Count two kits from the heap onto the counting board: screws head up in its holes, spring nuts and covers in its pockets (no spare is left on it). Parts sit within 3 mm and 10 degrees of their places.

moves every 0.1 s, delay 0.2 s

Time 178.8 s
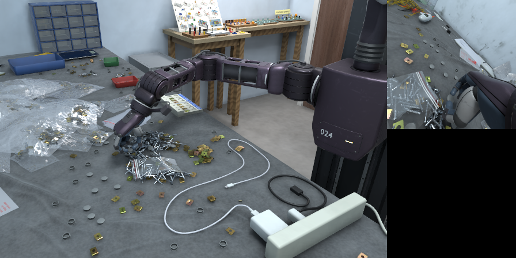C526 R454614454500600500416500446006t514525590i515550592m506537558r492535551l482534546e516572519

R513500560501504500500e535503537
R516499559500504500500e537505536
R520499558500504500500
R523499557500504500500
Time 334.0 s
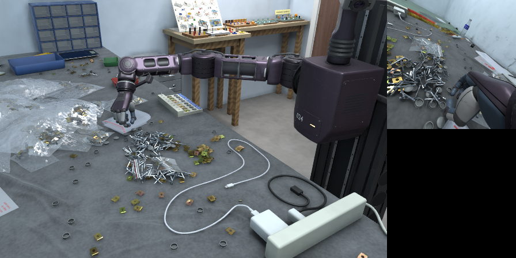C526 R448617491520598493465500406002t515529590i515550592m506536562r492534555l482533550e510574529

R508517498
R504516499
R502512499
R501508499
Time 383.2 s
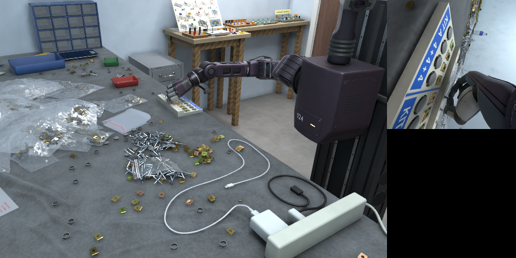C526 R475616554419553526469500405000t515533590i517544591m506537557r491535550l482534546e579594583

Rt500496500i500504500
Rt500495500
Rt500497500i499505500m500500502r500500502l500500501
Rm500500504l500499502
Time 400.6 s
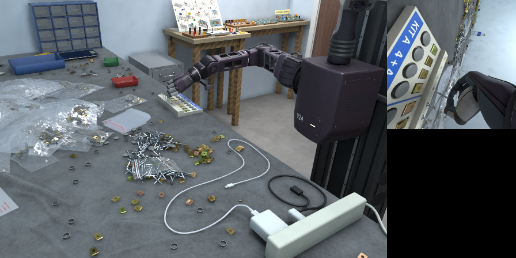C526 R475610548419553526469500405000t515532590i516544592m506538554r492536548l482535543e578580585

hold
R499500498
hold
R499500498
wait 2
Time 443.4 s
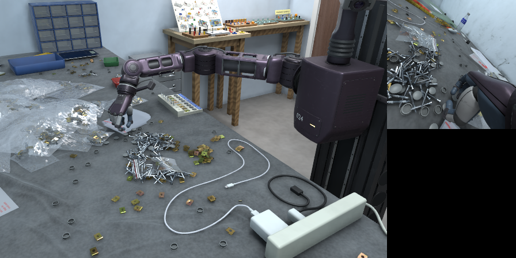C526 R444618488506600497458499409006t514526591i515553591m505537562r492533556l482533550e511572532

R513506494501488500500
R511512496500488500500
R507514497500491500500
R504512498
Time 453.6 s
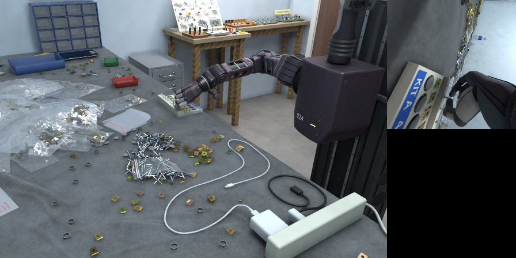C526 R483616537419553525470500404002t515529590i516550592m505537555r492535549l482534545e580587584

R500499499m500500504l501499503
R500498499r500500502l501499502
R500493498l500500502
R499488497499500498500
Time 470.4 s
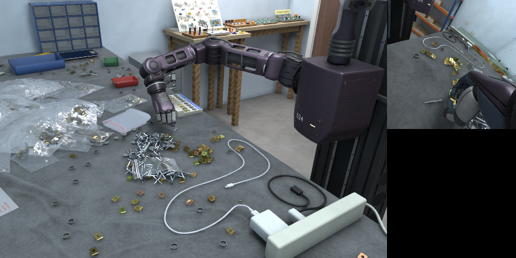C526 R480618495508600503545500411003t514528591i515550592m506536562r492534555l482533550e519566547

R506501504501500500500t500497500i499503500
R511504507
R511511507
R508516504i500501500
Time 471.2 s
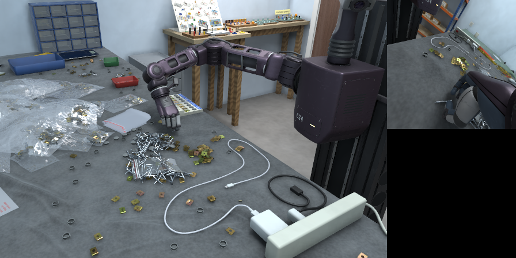C526 R483624497508600504546500411007t514525591i515553592m506537562r492534555l482533550e521568551

hold
hold
hold
Rt500505500i500495500
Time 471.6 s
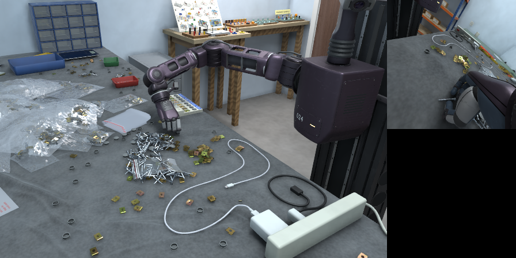C526 R484626497508600504546500411007t514525590i515553592m506537562r492534555l482533550e520569551

hold
hold
Rt500502500i500495500
Rt500502500
Rt500497500i500495500
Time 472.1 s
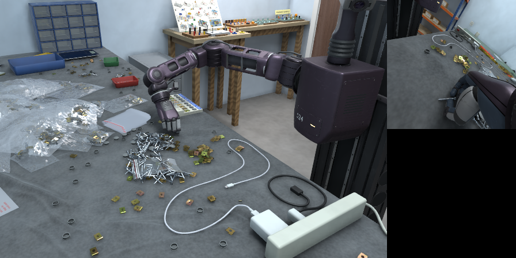C526 R484626497508600504546500411000t514530590i515547591m506537562r492534555l482533550e520569551

Rt500498500i500497500
Rt501502499i501498499
Rt501506498i501496498m500500498r500500498l500500498
Rt501508497i501495497m500500497
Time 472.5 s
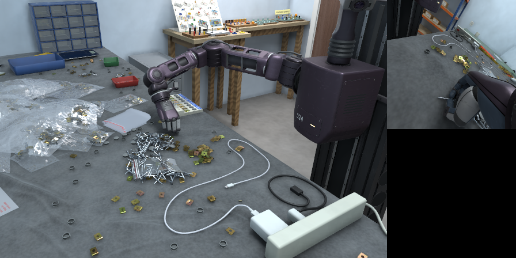C526 R484626497508600504546500411000t514529590i516544591m506537562r492534555l482533550e520569551

Rt500505498i500496498r500500497l501500498
Rt501506498i501495498m500500497l501500498
Rr500500498
Rm500500497r500500498l500500498
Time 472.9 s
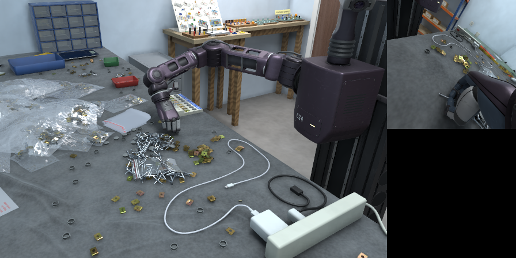C526 R484626497508600504546500411000t515532590i517543591m506537558r492534552l483533547e520569551

Ri500495497r500500498l500500498
hold
R499497499i500496498m500500498r499500498l500500498
R498493498t501504498i501497498m500500498l500501498
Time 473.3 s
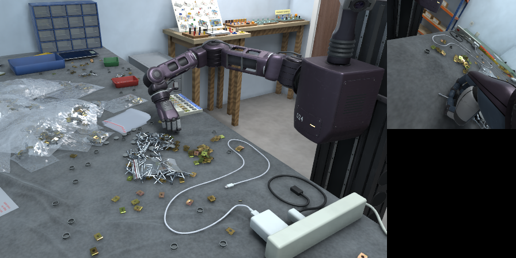C526 R484626498508600504546500411000t514532590i516543591m506537556r492534550l482533545e520569551

R496488497t501503498m500501498r500501499l500501499e498494496
R495483496t500504498e497491494
R494479495r500501499l500501500e496489492
R493477495e497485491
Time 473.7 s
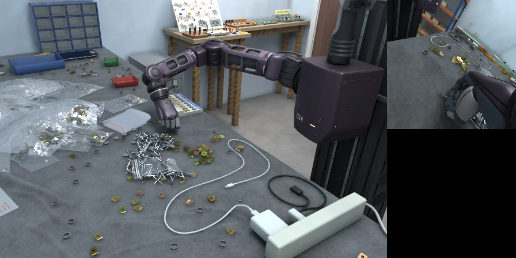C526 R482622497508600504546500411000t515532590i517543591m506537554r492534549l482534544e520567549

R495483496t500503499r499501499e498487493
hold
hold
R501500500
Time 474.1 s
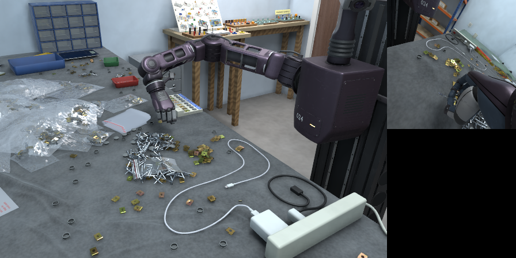C526 R480616495508600504546500411000t515532590i517544591m506538554r491535548l482535544e519563547

hold
R501497500
R501493500499500500500
R501488501498503503500e506493508
R502485503496507508500e513492519
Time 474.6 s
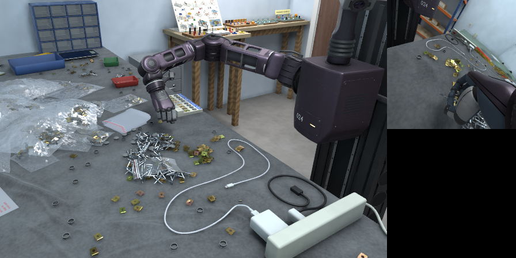C526 R480615496508600504546500411000t515532590i517544591m506538554r491535548l482535544e519563547

R503482506494510513500e521494530
R504480511493511515500e527498536
R504481517494512516500e530501537
R504484525494512516500e535506539
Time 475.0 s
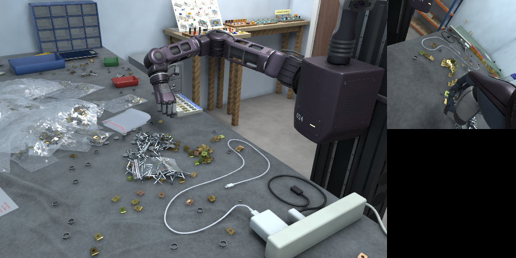C526 R480609498494600498536500407000t515532590i517544591m506538554r491535548l482535544e526560556

R505489531495512516500
R506494535496511516500
R506497537497512516500
R506499537497512516500
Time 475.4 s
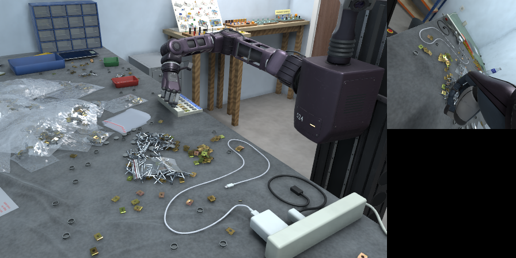C526 R481604509472596494521500402000t515532590i517544591m506538554r491535548l482535544e540564570

R505501536498512516500
R505502533499511516500
R504505529500511516500
R504507524500512517500
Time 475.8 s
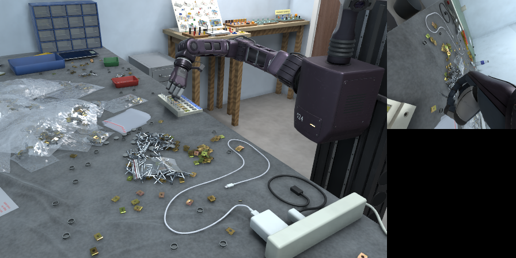C526 R483604523452588497506500400000t515532590i517544591m506538554r491535548l482535544e556575580

R503510518501512517500e533527508
R503510512501512517500
R502511507502512516500
R502510504502512516500
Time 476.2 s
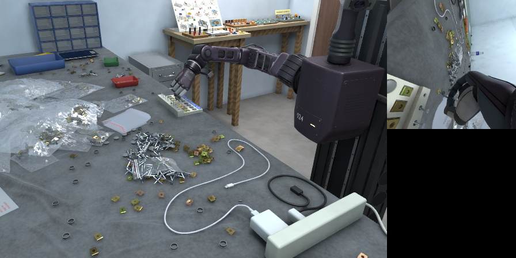C526 R483607531434575507490500401000t515532590i517544591m506538554r491535548l482535544e569585583

R502510502503512516500
R501509500504512517500
R501506498504509514500
hold
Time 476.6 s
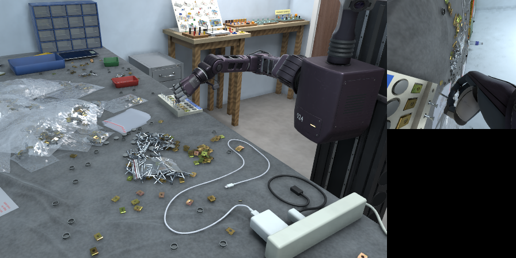C526 R484611533422559521474500403000t515532590i517544591m506538554r491535548l482535544e576589583

hold
hold
hold
hold
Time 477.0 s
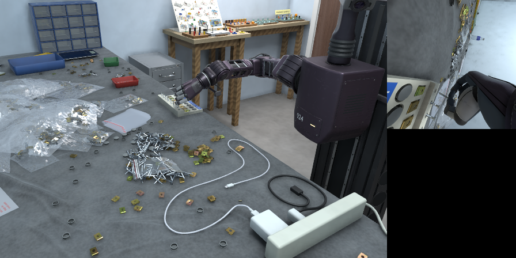C526 R484611532419553525470500405000t515532590i517544591m506538554r491535548l482535544e578591583

R499499499
hold
hold
hold
R500500499
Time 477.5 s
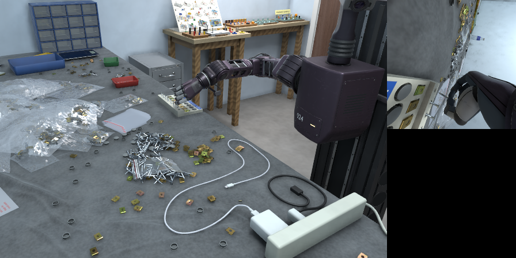C526 R483611532419553525470500405000t515532590i517544591m506538554r491535548l482535544e577591583

R500503499
R500505499
R501506499
R501506498
R502506498
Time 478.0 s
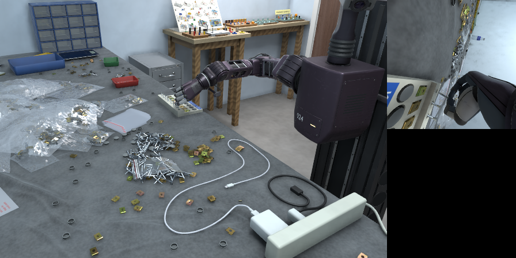C526 R483612532419553525470500405000t515532590i517544591m506538554r491535548l482535544e577591583

R503506498
R504504498
R504503498
R504504498
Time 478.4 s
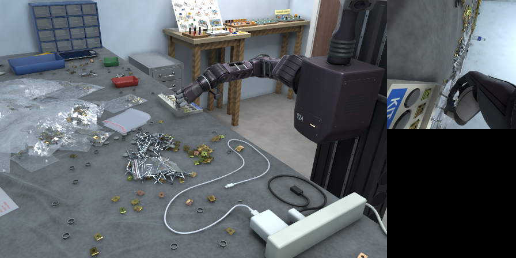C526 R485614532419553525470500405000t515532590i517544591m506538554r491535548l482535544e578592583

R504505498
R503506498
R501506499
R500504499t502503498
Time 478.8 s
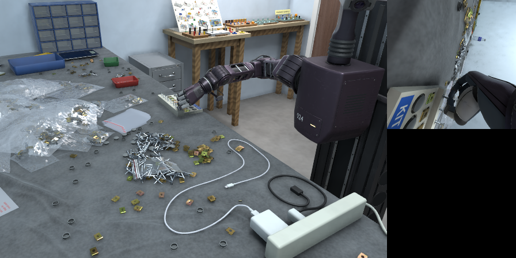C526 R486616532419553525470500405000t515532590i517544591m506538554r491535548l482535544e580593583

hold
hold
hold
hold
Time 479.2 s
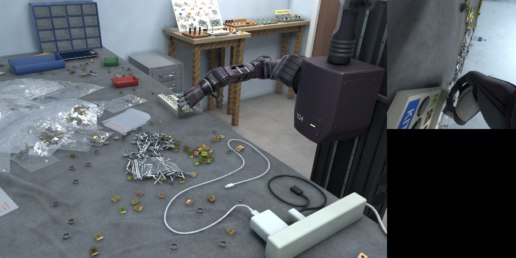C526 R486617532419553525470500405000t516532590i517543591m506538554r491535548l482535544e580593583

hold
hold
hold
hold
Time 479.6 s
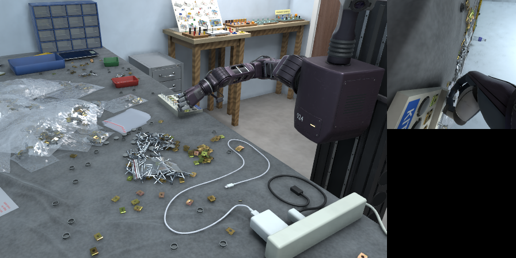C526 R486617532419553525470500405000t516532590i517543591m506538554r491535548l482535544e580593583

hold
Rt500504498i500496498
hold
hold
Rt500503499i501497498
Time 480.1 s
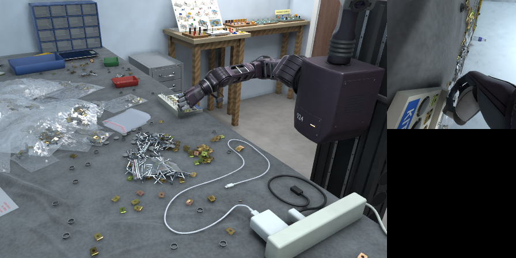C526 R486617532419553525470500405000t516532590i516543591m506538554r491535548l482535544e580593583

Rt499502499i500498499m500500501r500500501l500499501
Rm500499502r500500502
Rl501499502
Rt500502499m500500502r500500502
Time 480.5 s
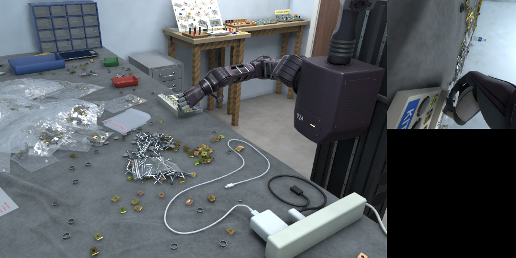C526 R486617532419553525470500405000t515532590i516544591m506538554r491535548l482534544e580593583

hold
Re500496501
Re499484504
Re496476504
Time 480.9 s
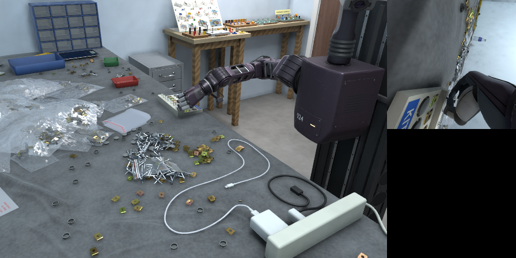C526 R486617532419553525470500405000t515532590i516544592m506537556r491535551l482534546e580593583

R500500499e495473504
R500500499500501501500e495475503
Re495478502
R500499499e495480501
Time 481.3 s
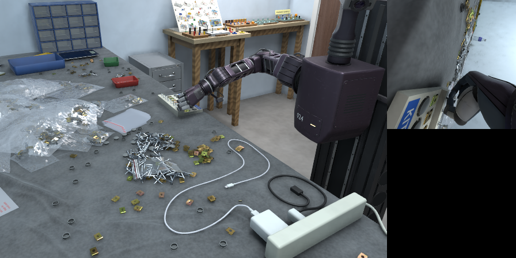C526 R486617532419553526470500405000t515532590i516544592m506537556r491535551l482534546e578584584

Re494479501
hold
hold
hold
